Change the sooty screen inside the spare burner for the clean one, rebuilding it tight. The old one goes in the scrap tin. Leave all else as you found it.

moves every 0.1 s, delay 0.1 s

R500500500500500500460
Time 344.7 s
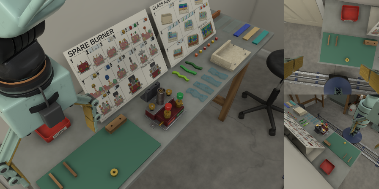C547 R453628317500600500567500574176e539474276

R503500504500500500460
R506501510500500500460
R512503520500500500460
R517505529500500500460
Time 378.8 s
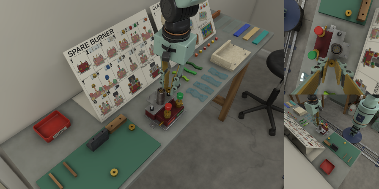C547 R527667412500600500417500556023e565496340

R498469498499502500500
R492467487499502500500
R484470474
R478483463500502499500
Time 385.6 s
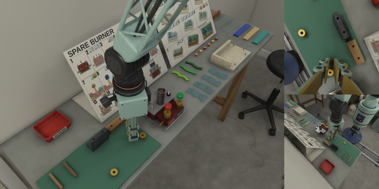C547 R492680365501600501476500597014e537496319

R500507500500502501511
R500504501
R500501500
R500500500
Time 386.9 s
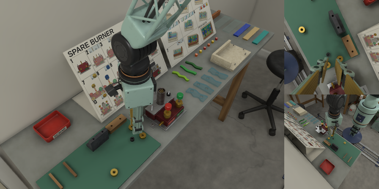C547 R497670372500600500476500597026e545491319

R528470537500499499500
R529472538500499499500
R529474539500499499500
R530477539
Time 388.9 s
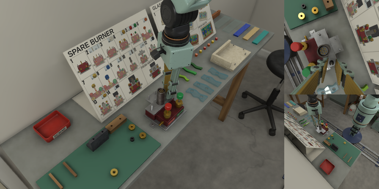C547 R527672412500600500469500595025e564499343

hold
hold
hold
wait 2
R500494500
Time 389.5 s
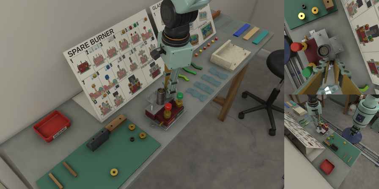C547 R527672412500600500469500595014e564499343

R500487500
R500476500
R500469499
R498461494500503499500
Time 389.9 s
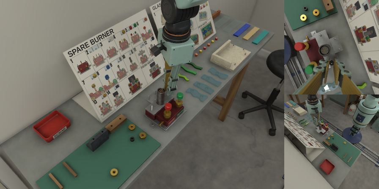C547 R527667412499600500469499595014e565496340

R495457488500507499500
R490465474499508499500
R487478463498508500500
R484494456499508500500
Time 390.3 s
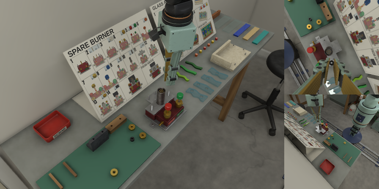C547 R525650406500600501477499597014e568486329

R483505454499508500500
R483515454498508500500
R484520456498508500500
R486525459498508500500
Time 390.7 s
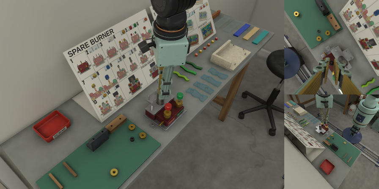C547 R518651387500600502489498599014e564480319

R486530461498508500500
R487534465498508501500
R489537469499508501500
R492538476499508501500
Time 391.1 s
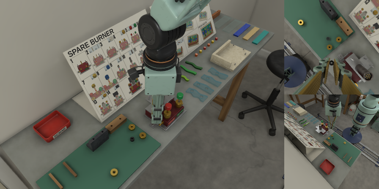C547 R512663370501600501502499600014e555483316

R494537483499508501500
R497529491
R499520497
R501512500
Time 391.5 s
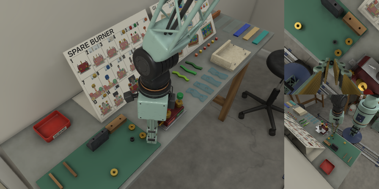C547 R509679362501600500512500599014e546490320

R500507501500500501511
R500503500
hold
hold
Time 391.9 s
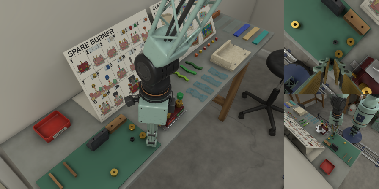C547 R509682362500600500512500599020e545493322

hold
hold
R500487500
R500473501500501500540
R501461501500505500540
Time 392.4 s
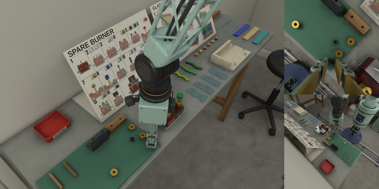C547 R509681362500600500512500599026e546491321

R501457504500509499540
R502455511500511499540
R503458519499512500540
R506466529499512500540
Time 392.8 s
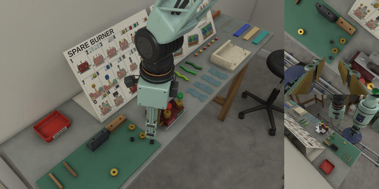C547 R510662364500600501523499597056e554481312

R507475537499512499540
R508486543500512499540
R508497546500511499540
R509507546500511500530
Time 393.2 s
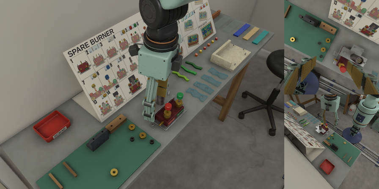C547 R513651379500600500540500592113e561479315

R509517545501512500500
R508527539501512500500
R506534531502511500500
R504539521502511500500
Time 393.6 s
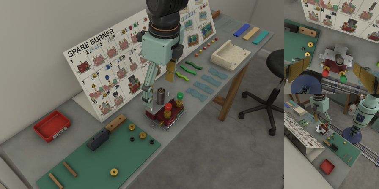C547 R516657397500600498556502583143e561489329

R503539511503511500500
R501532504503507500500
R500523501
R500514500
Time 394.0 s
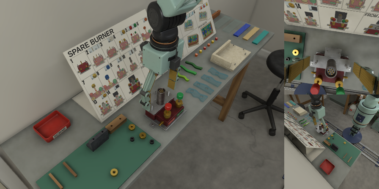C547 R517672403500600499567501574143e558498338

R500509500501500500500
R500504499
hold
hold
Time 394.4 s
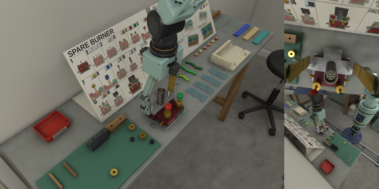C547 R517676403500600500567500574143e557500340

R500500500500500500460
R500501500500500500460
R500501500500500500460
R500500500500500500460
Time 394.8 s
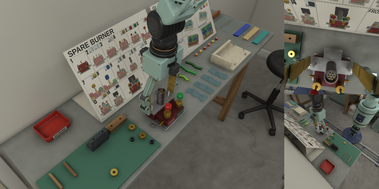C547 R517676403500600500567500574134e557500340

R500500500500500500490
R500500500500500500490
R500500500500500500490
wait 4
R500495500
R500487500
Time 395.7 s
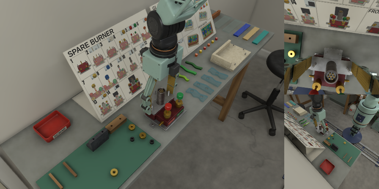C547 R517676403500600500567500574131e557500340

R500476500
R500467500
R500457500
R498452499
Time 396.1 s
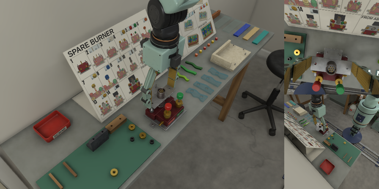C547 R518665403500600501567500574131e559495335

R492454494
R484463487
R474479477
R465493469
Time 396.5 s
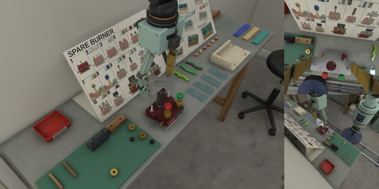C547 R513647399500600501567500574131e563486326

R460502465
R460503464
R461505465
R462507465
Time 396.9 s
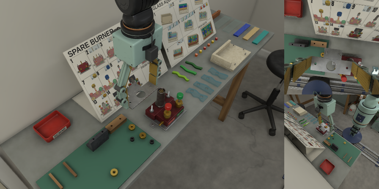C547 R496647384501600501567498574131e554484317

R462509466
R461509466
R461511466
R462512466
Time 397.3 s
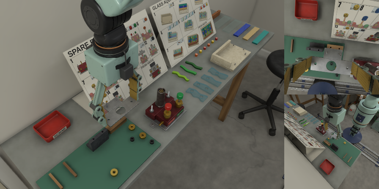C547 R480651369501600501567499574131e543486310

R462513466
R462513466
R463515467
R464517468
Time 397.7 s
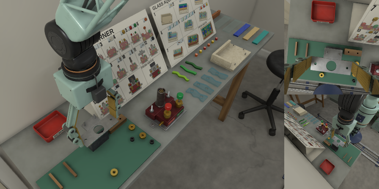C547 R463657354501600501567498574131e532490304

R464518468
R464519468
R465524469
R466527471
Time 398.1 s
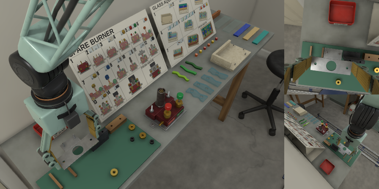C547 R448665340501600501567499574131e520496298

R473530476
R480530483
R489525491
R496519497
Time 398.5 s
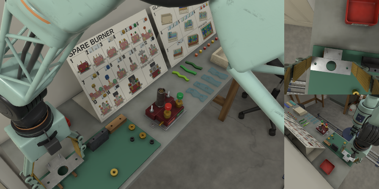C547 R437678331502600500567499574131e508506294

R500512500
R501508501500500501512
R501504501
R500501500
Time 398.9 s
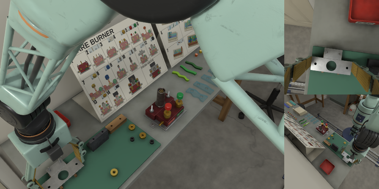C547 R437683330500600500567500574134e506509295

hold
hold
hold
R502488502
R506475505
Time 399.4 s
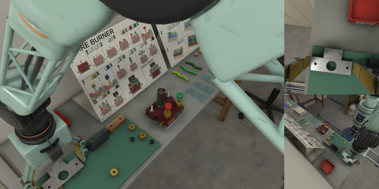C547 R437683330500600500567500574143e506509295

R515464512
R522462520499500500460
R529464525499500499460
R533468528500500499460
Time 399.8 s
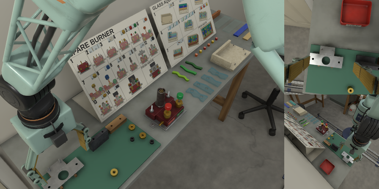C547 R442669335499600500567500574143e515500295

R534473530500500499460
R537476532500500499460
R538479533500500499460
R538481533500500498460
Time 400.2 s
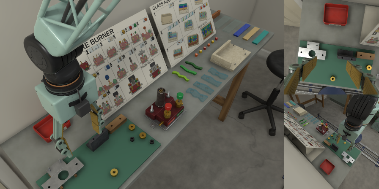C547 R457657348499600500567501574095e528490300

R539483533500500498463
R539485534
R540487534
R539489535
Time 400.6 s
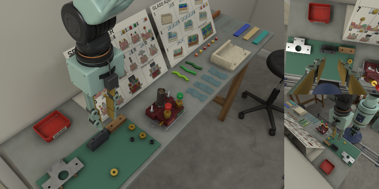C547 R474649363499600500567501574043e541485306

R540490535
R540492535
R540495535
R540497536
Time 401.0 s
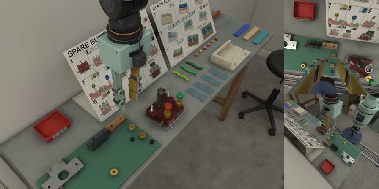C547 R491645378499600499567501574043e552482312

R541500535
R540504535
R539512534
R535521531
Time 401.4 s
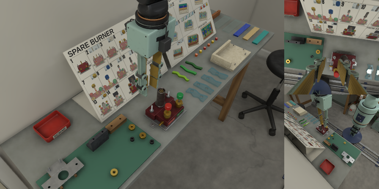C547 R508644393499600499567501574043e561483321

R523531520
R510536508
R502532501
R499523499
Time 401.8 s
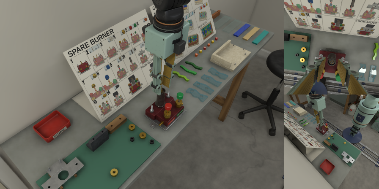C547 R519656402499600499567502574043e563489331

R499513499
R499508500
R500504500
hold
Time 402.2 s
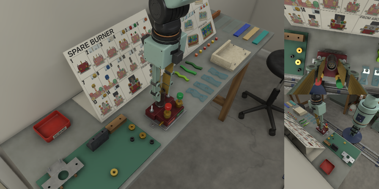C547 R519663402500600500567500574043e561493334

hold
R500500500500500500460
R500500500500500500460
R500500500500500500460
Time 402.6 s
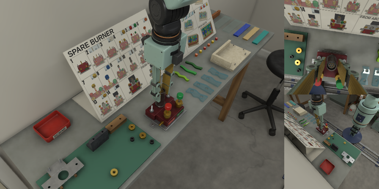C547 R519664402500600500567500574042e561493334

R500500500500500500468
hold
hold
hold
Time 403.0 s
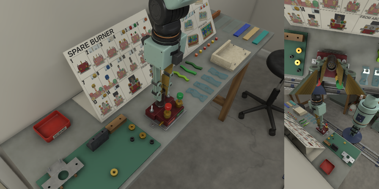C547 R519664402500600500567500574031e561493334

hold
R500494500
R500487500
R500476499
R500466500
R500455500
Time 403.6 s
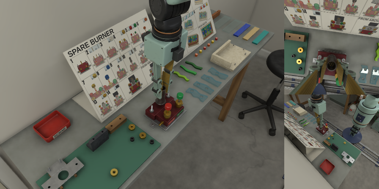C547 R519659402500600500567500574031e562490331

R499449499
R496453490
R492464481
R487489468
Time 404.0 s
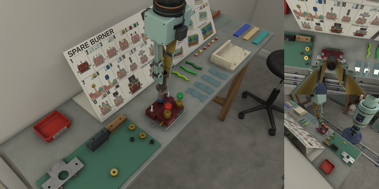C547 R518639401500600500567500574031e567481322

R484512458
R482527455
R483529456
R484531458
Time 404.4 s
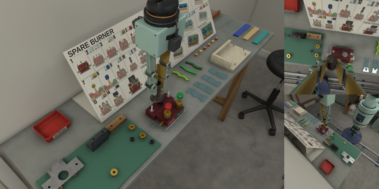C547 R512641384501600501567499574031e563477313

R484532459
R485534460
R485534462
R487532466
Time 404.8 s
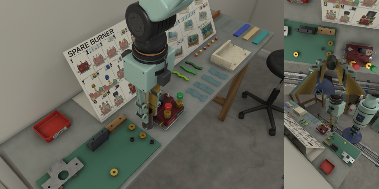C547 R505655366501600501567499574031e554479310

R490529472
R494523482
R497517492
R499511497
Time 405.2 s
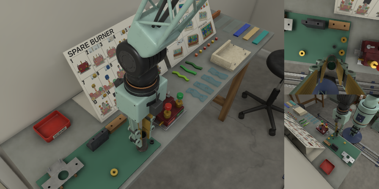C547 R500668354501600501567499574031e546484309

R500507500499500501512
hold
R500501500500500500500
hold
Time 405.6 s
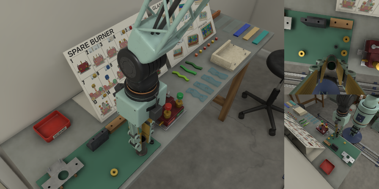C547 R500671354500600500567500574033e544486311

R500500500
hold
hold
hold
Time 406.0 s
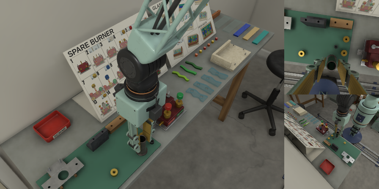C547 R500672354500600500567500574044e544486311

R500488500
R500474501
R503462505
R505460512500500500491
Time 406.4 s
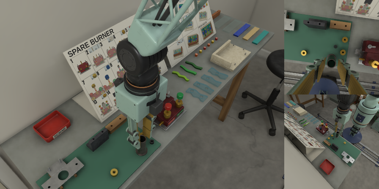C547 R500664354500600500567500574044e547483308

R509463524
R513469534
R515476540
R516480542
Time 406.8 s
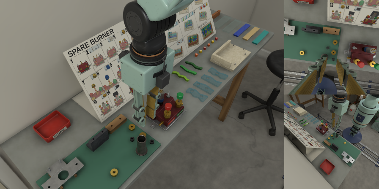C547 R504649365499600500567500574035e556476306

R517485544
R518490545
R518496546
R518503546
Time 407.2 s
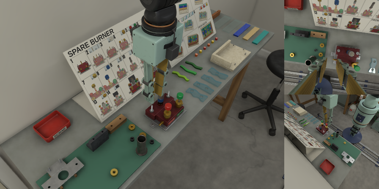C547 R512643384499600499567501574035e563478313

R516516542
R514527535
R509536524
R505538512
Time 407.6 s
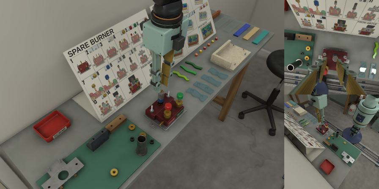C547 R518651400500600498567502574035e564485326

R502532504
R501523501
R500514499
R499508499
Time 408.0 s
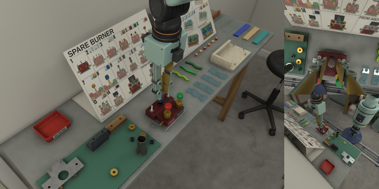C547 R519663402500600499567501574035e561492333

R500504500
hold
hold
R500500500500500500466
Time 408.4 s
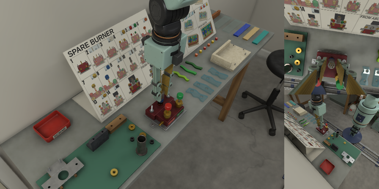C547 R519664402500600500567500574035e561493334

hold
hold
hold
hold
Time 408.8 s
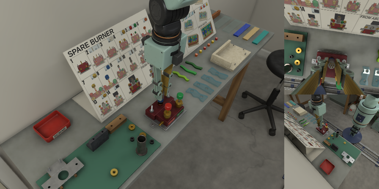C547 R519664402500600500567500574024e561493334

hold
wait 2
R500494500
R500487500
R500476499
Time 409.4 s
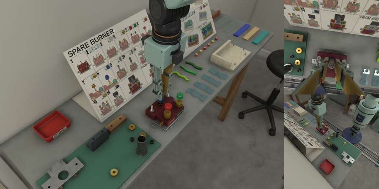C547 R519663402500600500567500574023e561493334

R498470498
R491474491
R482486484
R474503477
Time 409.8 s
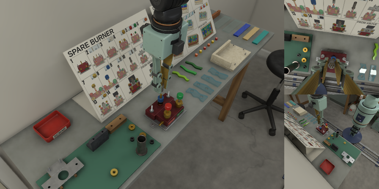C547 R516652400499600500567500574023e563487328

R470515472
R469523471
R470523471
R471523472
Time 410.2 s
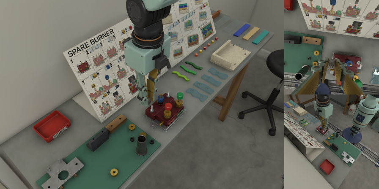C547 R503659388501600500567499574023e554488323

R471523472
R471525473
R472525473
R473524474
